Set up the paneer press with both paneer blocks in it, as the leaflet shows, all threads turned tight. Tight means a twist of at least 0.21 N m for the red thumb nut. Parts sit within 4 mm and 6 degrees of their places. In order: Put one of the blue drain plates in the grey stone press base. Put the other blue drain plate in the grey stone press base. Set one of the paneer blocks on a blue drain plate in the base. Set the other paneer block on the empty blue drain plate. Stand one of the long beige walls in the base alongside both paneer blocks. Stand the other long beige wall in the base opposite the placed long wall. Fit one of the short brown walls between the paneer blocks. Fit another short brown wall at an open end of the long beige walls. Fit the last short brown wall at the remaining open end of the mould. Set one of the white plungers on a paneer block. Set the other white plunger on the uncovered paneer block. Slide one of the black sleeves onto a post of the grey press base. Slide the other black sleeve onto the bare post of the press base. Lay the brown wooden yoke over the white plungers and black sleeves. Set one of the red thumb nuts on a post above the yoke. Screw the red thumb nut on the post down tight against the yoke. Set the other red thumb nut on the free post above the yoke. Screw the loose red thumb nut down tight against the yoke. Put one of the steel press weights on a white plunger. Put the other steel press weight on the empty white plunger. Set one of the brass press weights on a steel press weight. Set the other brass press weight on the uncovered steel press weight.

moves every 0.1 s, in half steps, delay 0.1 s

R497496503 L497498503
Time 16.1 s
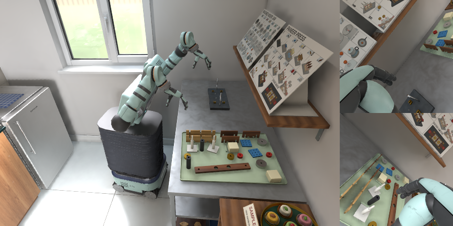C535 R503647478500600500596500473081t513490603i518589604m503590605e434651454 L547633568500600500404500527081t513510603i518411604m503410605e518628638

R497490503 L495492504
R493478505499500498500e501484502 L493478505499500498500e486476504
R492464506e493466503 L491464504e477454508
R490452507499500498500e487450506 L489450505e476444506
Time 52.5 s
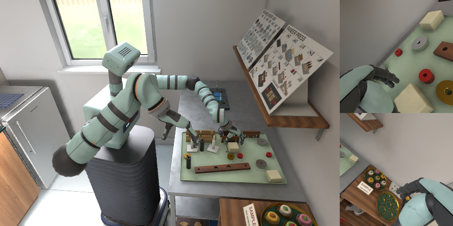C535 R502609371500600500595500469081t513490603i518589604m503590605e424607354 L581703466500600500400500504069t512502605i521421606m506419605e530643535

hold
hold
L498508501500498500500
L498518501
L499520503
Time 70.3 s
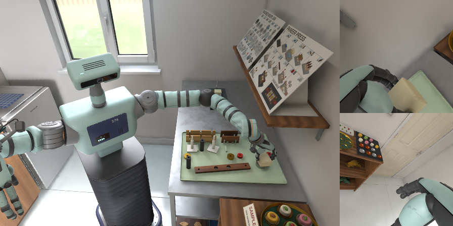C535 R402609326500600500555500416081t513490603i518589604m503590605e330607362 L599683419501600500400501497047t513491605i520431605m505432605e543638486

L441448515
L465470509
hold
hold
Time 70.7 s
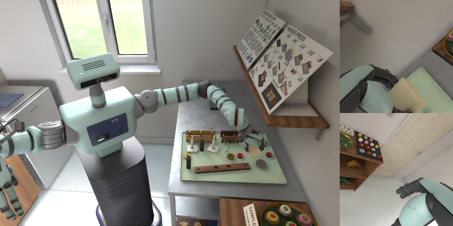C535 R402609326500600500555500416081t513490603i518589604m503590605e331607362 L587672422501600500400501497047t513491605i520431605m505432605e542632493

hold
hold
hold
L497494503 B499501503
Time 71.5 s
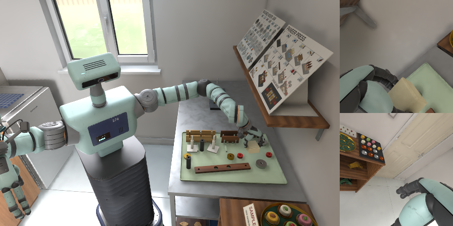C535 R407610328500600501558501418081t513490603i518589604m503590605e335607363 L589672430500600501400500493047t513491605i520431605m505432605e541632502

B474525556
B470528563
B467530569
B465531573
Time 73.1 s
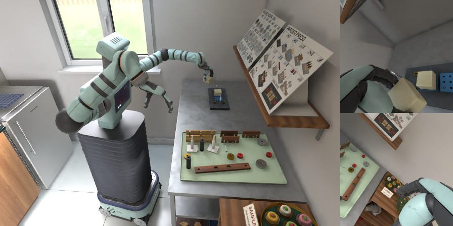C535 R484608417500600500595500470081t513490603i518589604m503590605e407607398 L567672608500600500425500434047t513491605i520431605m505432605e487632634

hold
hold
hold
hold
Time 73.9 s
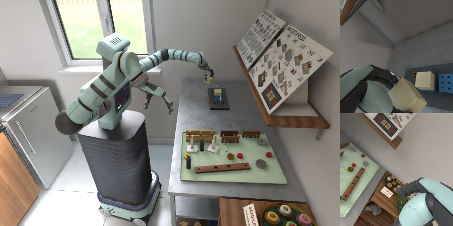C535 R484609416499600500595500470081t513490603i518589604m503590605e406607398 L567672607500600500425500434047t513491605i520431605m505432605e486632634

L518504490500506500500
L519512488500518500500
L517518488499530498500
L519524488499534498500
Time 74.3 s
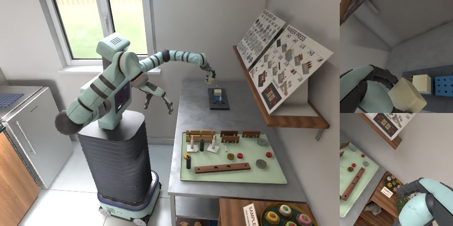C535 R484609416500600500595500470081t513490603i518589604m503590605e406607398 L571674605499600500420500439047t513491605i520431605m505432605e488634632

L519528489500536500500
L523532488499536498500
L524536485499536498500
L523538483500536500500
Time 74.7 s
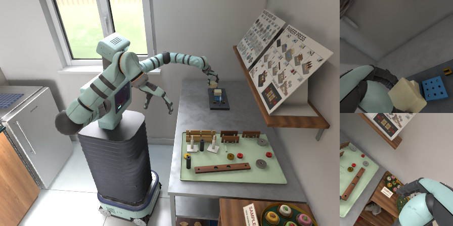C535 R484609416500600500595500470081t513490603i518589604m503590605e406607398 L576681603500600500407500463047t513491605i520431605m505432605e489638632

L524536485499534498500
L522534486499534498500
L519530488499536498500
L518528490499534498500
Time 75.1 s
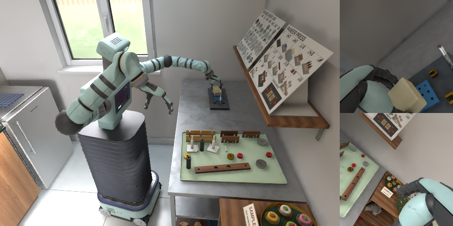C535 R484609416500600500595500470081t513490603i518589604m503590605e406607398 L582690599500600500401500490047t513491605i520431605m505432605e491644630

L515526489500528500500
L515530489502516499500
L513532490
L507520495
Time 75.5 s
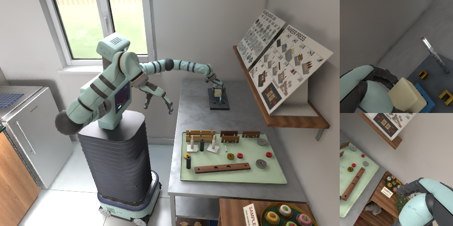C535 R484609416500600500595500470081t513490603i518589604m503590605e406607398 L586698597500600500401500510047t513491605i520431605m505432605e494649626

L501504497
hold
hold
L496498502500502500500
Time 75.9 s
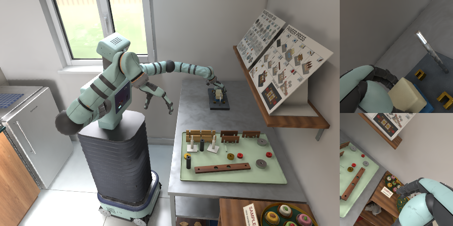C535 R484609416500600500595500470081t513490603i518589604m503590605e406607398 L587701596500600500401500510047t513491605i520431605m505432605e495651624

L497504503498504501500
L496504502
L496502500
L497500499
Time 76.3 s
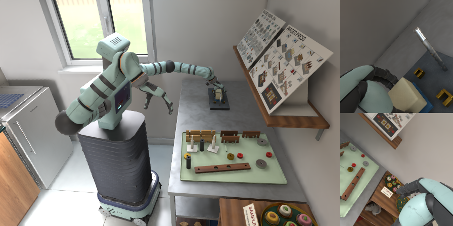C535 R484609416500600500595500470081t513490603i518589604m503590605e406607398 L587702596500600500401500512047t513491605i520431605m505432605e494652625

L498500501
hold
hold
hold
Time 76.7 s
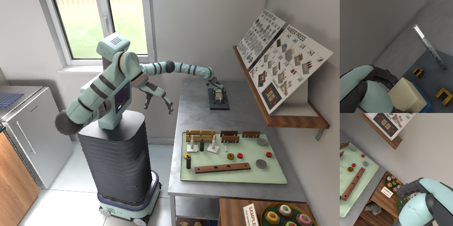C535 R484609416500600500595500470081t513490603i518589604m503590605e406607398 L587703597500600500401500512047t513491605i520431605m505432605e494652624

Lt500498500i500501500m500502500
L497498499t500499500i500501500m500501500
Lt500501500i500499500m500499500
Lt500502500i500498500m500498500
Lt500502500i500497500m500497500
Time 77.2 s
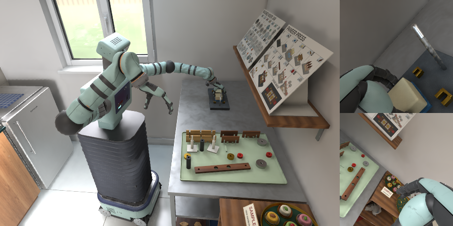C535 R484609416500600500595500470081t513490603i518589604m503590605e406607398 L587703596500600500401500512049t513492605i520430605m505431605e494653624

Lt500503500i500497500m500497500
Lt500507500i500493500m500492500
L497494499
L497478499
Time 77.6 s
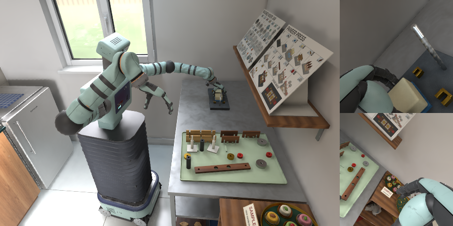C535 R484609416500600500595500470081t513490603i518589604m503590605e406607398 L587703596500600500401500512060t513497605i520425605m505425605e494652624

L496458502
L496432502
L497412497
L493404488
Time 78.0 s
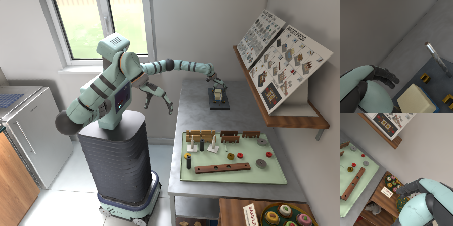C535 R484609416499600500595500470081t513490603i518589604m503590605e406607398 L587692596500600500401500512065t513500605i520422605m505422605e494649625

L487406480501502502500
L479428468501508502500
L476452460500516500500
L472472451500526500500e498488501
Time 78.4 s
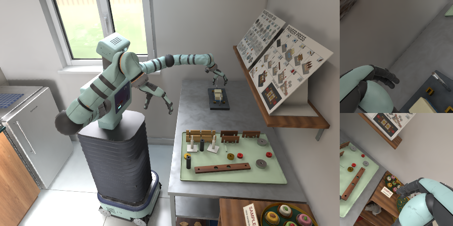C535 R484609416500600500595500470081t513490603i518589604m503590605e406607398 L584675591500600500401499516065t513500605i520422605m505422605e495641626

L469486444500532500500
L464500437500534500500
L461510430498536501500
L458516424498536501500
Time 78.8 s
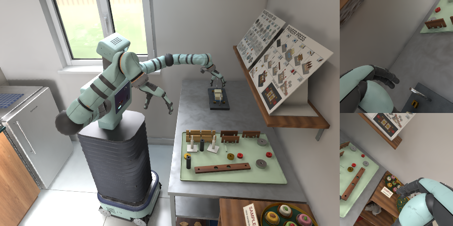C535 R484609416500600500595500470081t513490603i518589604m503590605e407607398 L577674577500600501408500540065t513500605i520422605m505422605e494640626

L458518423500534500500
L458520423500534500500
L458520423498536501500
L458520423498536501500
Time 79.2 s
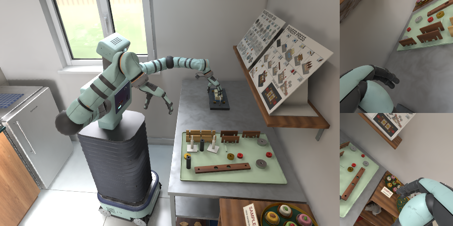C535 R484609416500600500595500470081t513490603i518589604m503590605e407607398 L568679560500600501422500563065t513500605i520422605m505422605e496643624

L458518423500534500500
L457518425500534500500
L457518425498534501500
L458520424498534501500
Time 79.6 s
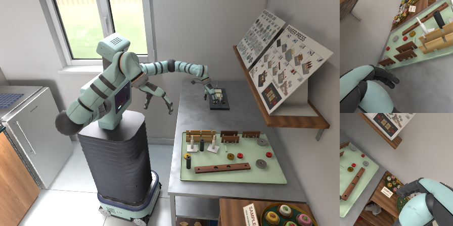C535 R484609416500600500595500470081t513490603i518589604m503590605e407607398 L559684543500600501442500582065t513500605i520422605m505422605e499648619

L458520424500534500500
L458518424500534500500
L458518423498536501500
L458518424498534501500
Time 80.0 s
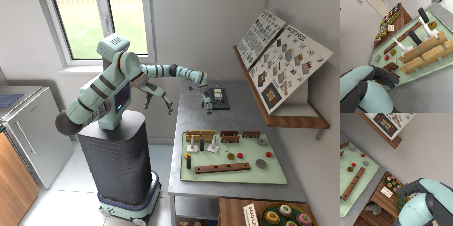C535 R484609416500600500595500470081t513490603i518589604m503590605e406607398 L550688525500600501466499594065t513500605i520422605m505422605e503654609

L459518426500534500500
L462518432500534500500
L465516439498534501500
L468514446497532499500
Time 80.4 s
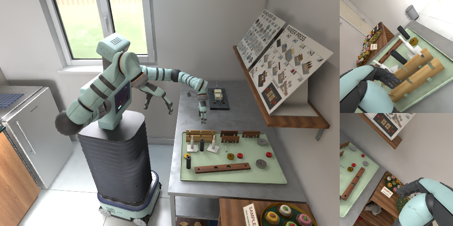C535 R484609416500600500595500470081t513490603i518589604m503590605e406607398 L541693509500600501492499600065t513500605i520422605m505422605e507658597

L473514453499528498500
L477516462500516500500
L479518468
L488510481
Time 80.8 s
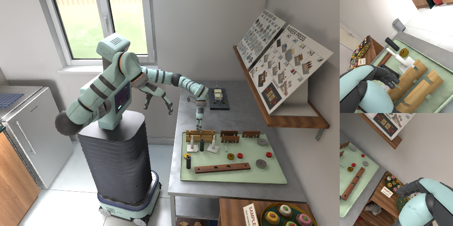C535 R484609416500600500595500470081t513490603i518589604m503590605e406607398 L536697498500600500509500600065t513500605i520422605m505422605e508662586

hold
hold
hold
hold
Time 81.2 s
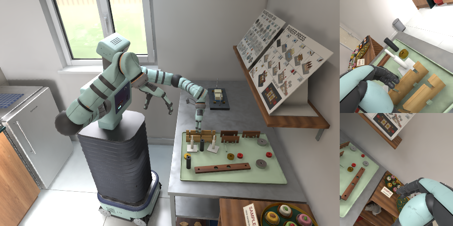C535 R484609416500600500595500470081t513490603i518589604m503590605e406607398 L535698497500600500509500600065t513500605i520422605m505422605e507663584

hold
L500498504
L501498506
hold
hold
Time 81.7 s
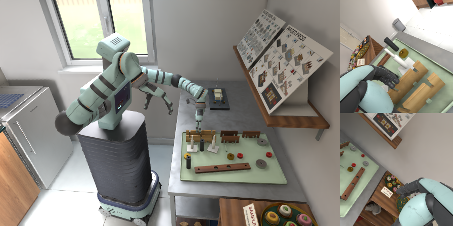C535 R484609416500600500595500470081t513490603i518589604m503590605e406607398 L535699497500600500509500600065t513500605i520422605m505422605e507663585

hold
L496498502t500497500i500507501m500505500
hold
L496498502t500497500m500505500
Lt500497500i500503500m500505500
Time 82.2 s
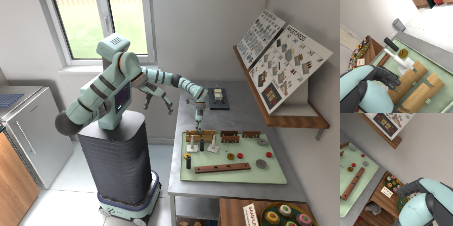C535 R484609416500600500595500470081t513490603i518589604m503590605e406607398 L535699497500600500509500600058t513498605i520428606m505426605e507663585

L498500501t500497500i500503500m500505500
L498500501t500497500i500503500m500505500
L498506501t500497500i500504500m500505500
L499512503t500496500i500505500m500505500
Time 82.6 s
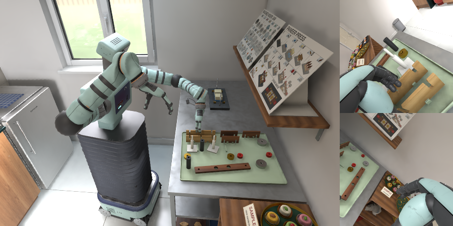C535 R484609416500600500595500470081t513490603i518589604m503590605e406607398 L535699497500600500509500600050t513494605i520432606m505432605e507663585

L499514503i500506500m500505500
L497512503t500496500i500506500m500505500
L496508502t500496500i500507500m500505500
L498506501t500496500i500507500m500505500
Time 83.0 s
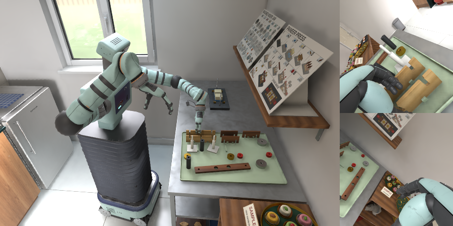C535 R484609416500600500595500470081t513490603i518589604m503590605e406607398 L535703497500600500509500600039t513490605i520439606m505438605e507665585

Lt500495500i500507500m500505500
Lt500495500i500507500m500505500
Lt500494500i500507500m500505500
Lt500494500i500508500m500505500
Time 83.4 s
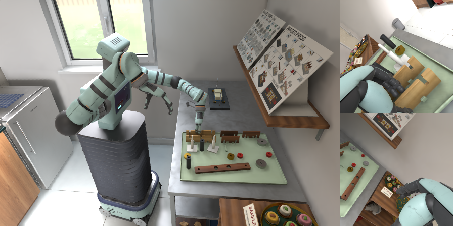C535 R484609416500600500595500470081t513490603i518589604m503590605e406607398 L535704497500600500509500600027t513485605i521447606m505444605e506666585

Lt500494500i499508499m500505500
Lt500494500i499508499m500505500
Lt500494500m500505500
Lt500494500m500505500
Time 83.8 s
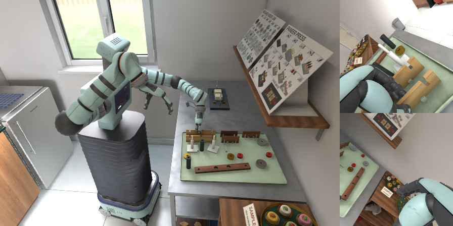C535 R484609416500600500595500470081t513490603i518589604m503590605e406607398 L535704497500600500509500600012t513478605i520456606m505450606e506666585

Lt500493500m500506500
Lt500493500m500506500
Lt500495499i499503499m500502499
Lt501488496i498507497m500503497
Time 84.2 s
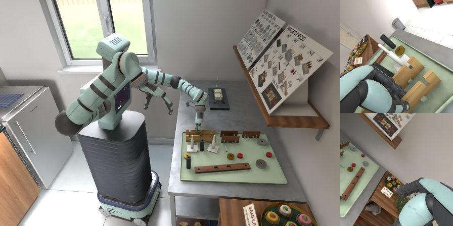C535 R484609416500600500595500470081t513490603i518589604m503590605e406607398 L535704497500600500509500600003t513473606i520457606m505456606e506666585

Lt502482492i497511495m499506495
Lt502480492i497512495m499507496
Lt502480492i496513494m499508496
hold
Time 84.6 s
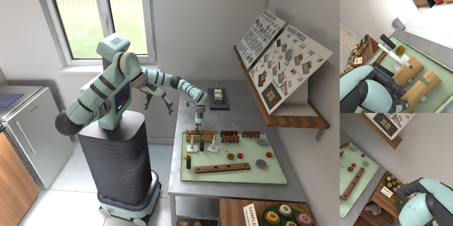C535 R484609416500600500595500470081t513490603i518589604m503590605e406607398 L535704497500600500509500600001t513471604i521458605m505457604e506666585

Li494512495
Lm500506497
hold
Li495507497
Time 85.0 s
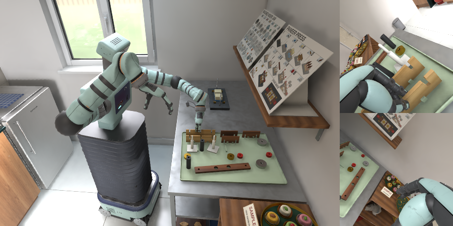C535 R484609416500600500595500470081t513490603i518589604m503590605e406607398 L535704497500600500508500600001t514472605i523459605m506458604e506666585

Lt500478491
Li496507497
hold
Lt500479491
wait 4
L497476503
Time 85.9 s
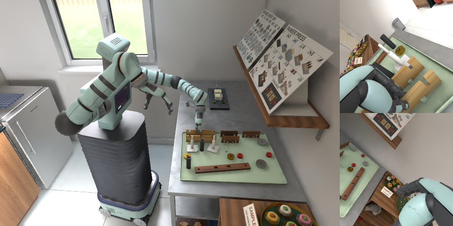C535 R484609416500600500595500470081t513490603i518589604m503590605e406607398 L535704497500600500509500600001t513472604i521459605m506458604e506666585

L500452504
L506430515
L511416526
L518424536500490500500
